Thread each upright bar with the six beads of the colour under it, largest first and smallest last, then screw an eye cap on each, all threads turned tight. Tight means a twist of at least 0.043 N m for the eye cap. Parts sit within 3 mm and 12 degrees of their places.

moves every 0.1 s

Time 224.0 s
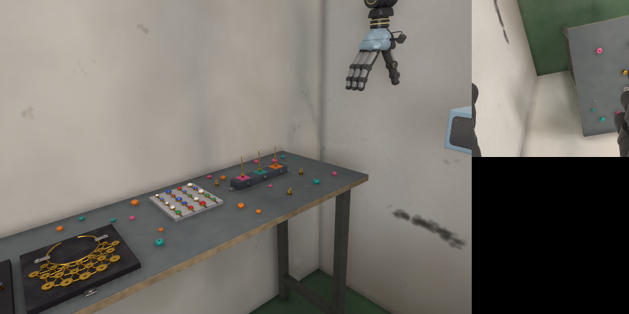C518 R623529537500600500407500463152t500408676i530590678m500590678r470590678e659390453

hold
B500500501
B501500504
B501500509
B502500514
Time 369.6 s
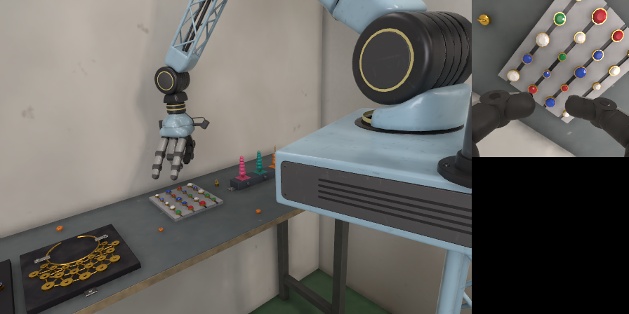C518 R450582495500600500472500404029t500473658i530624657m500525660r470624657e520424465

R448509476500507500500
R448509476500507500500
R448510476500506501500
R447509477500507501500
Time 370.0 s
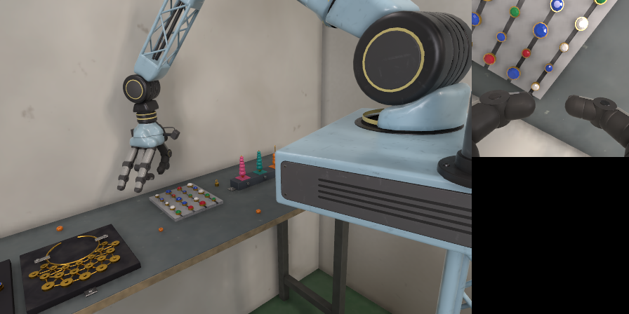C518 R429586485501600500462500407029t500473658i530624657m500525660r470624657e504430460

R448510476500507501500
R448510477500506501500
R448511477500506500500
R448511477500506500500
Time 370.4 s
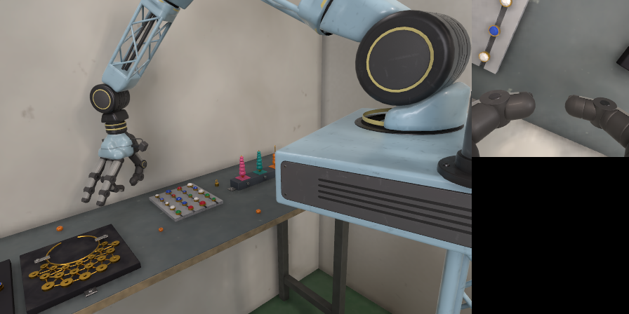C518 R408590475501600500454500411029t500473658i530624657m500525660r470624657e490439454

R447512476500506501500
R448512476501506501500
R449513477501506501500
R448513477500505501500
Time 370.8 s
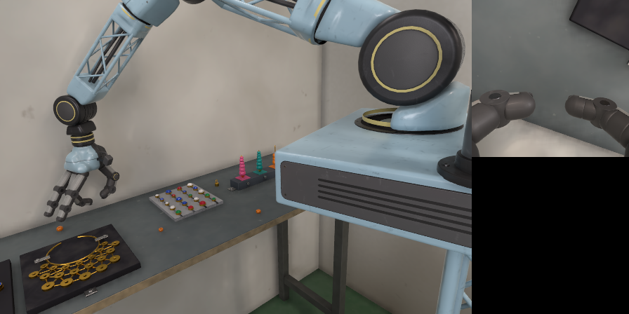C518 R388595464501600500446500416029t500473658i530624657m500525660r470624657e476451446

R449515477500505501500
R451515478500505500500
R458515480500504500500
R466514485500503501500
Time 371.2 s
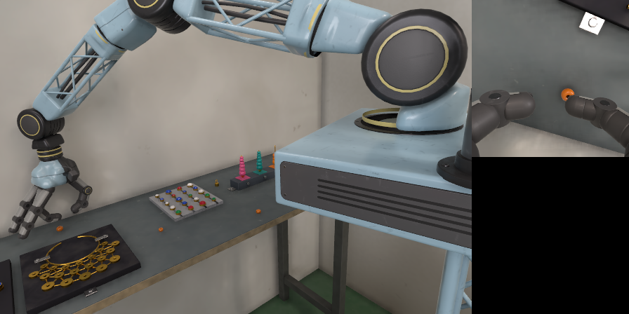C518 R369601455501600500441500419029t500473658i530624657m500525660r470624657e465466438

R478512492
R487509495501501501500
R494505498
R499502499
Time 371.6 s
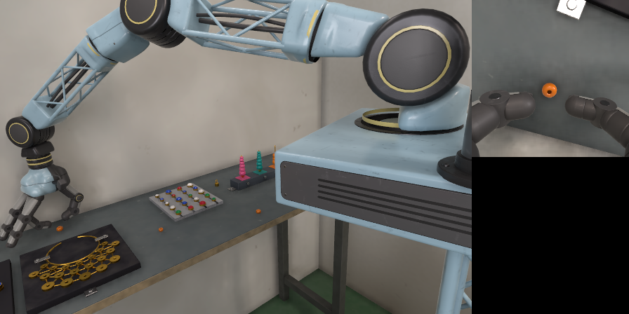C518 R365605453501600500440501420029t500473658i530624657m500525660r470624657e461474434

hold
hold
hold
R500506499t500504500m500496500
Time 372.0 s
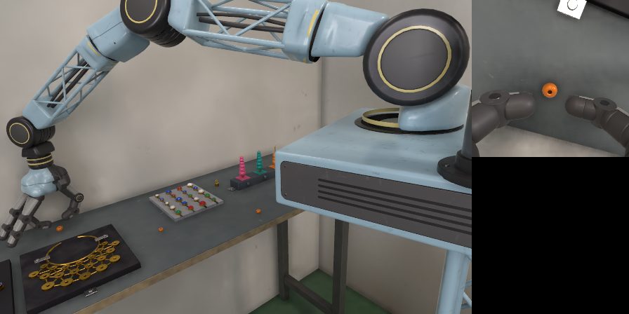C518 R365605453500600500440501420029t500473658i530624657m500525660r470624657e461474434

R501512499499500501500t500505500m500495500
R501513499m500495500
R501508500t500504500m500495500
R500504500t500503500m500495500
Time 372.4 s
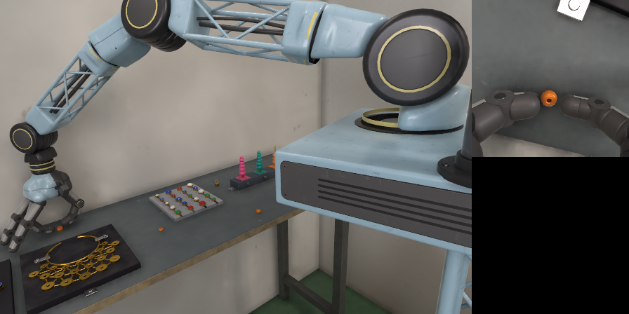C518 R365609453500600499440499420019t500477658i530624657m500520660r470624657e460476435

R500502500t500503500m500495500
Rt500503500m500495500
Rt500504500m500495500
Rt500504500m500495500
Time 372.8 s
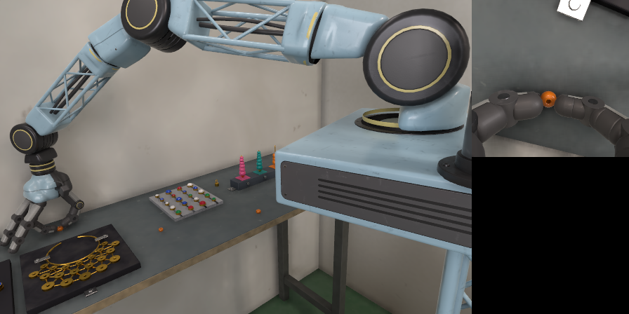C518 R365609453500600499440499420010t500480658i530624657m500514660r470624657e460476435

Rt500501500m500495500
Rt500501498i500499501m500497498r500499501
R501496500t500502497i500494505m500495496r500496503
R501488500i500493506r500494505
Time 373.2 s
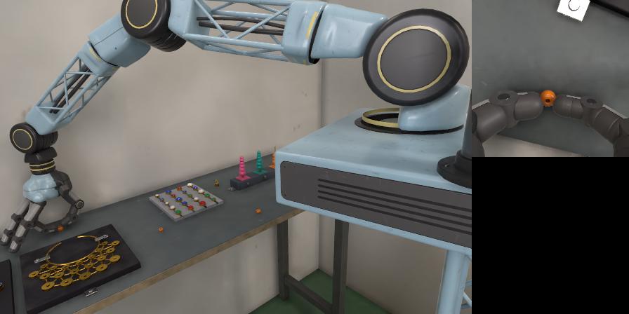C518 R365608453500600500440499420009t500480658i530622659m500513660r470622658e460476435

R508475503t500505498i500492506m500494497r500493506
R520464509i500492506r500492506
R533461516i500492506r500492506
R543467520i500492505m500493497r500492505
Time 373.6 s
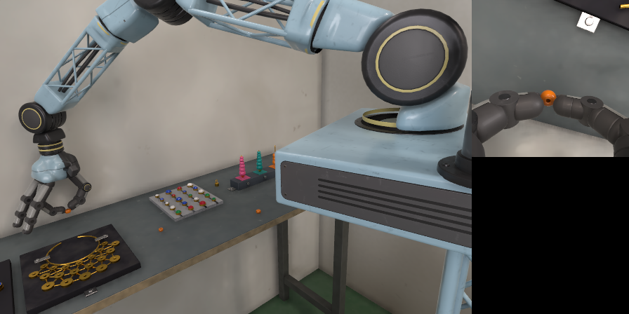C518 R371597456499600500440499420009t500481658i530613666m500513660r470614665e466462438

R548474521i500492505r500492505
R549478522i500492505r500492505
R550481523500500499500i500492505r500493504
R551484523i500492505r500493504
